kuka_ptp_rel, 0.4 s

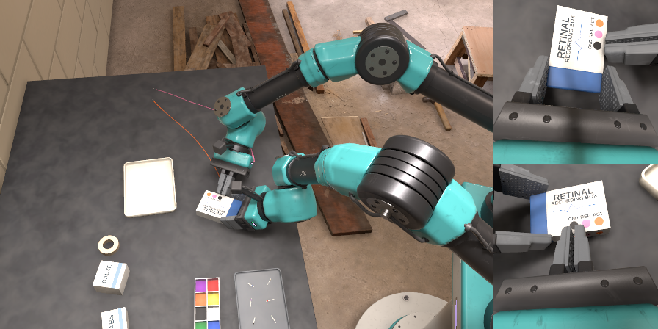R joints -4 63 66 49 54 67, 752 -22 27, 8 85 -52, 100 -9 0, 3. L joints -20 55 99 48 -33 131, 710 29 27, 79 -7 -61, -8 -100 0, 65. Camera 530 608 1029, 15 -58 -80, -96 -26 1

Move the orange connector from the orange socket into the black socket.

R: PTP_REL {A1 0.08, A2 -0.02, A3 0.00, A4 -0.09, A5 0.06, A6 0.01}
R: GRIP(15.1)
L: GRIP(54.6)
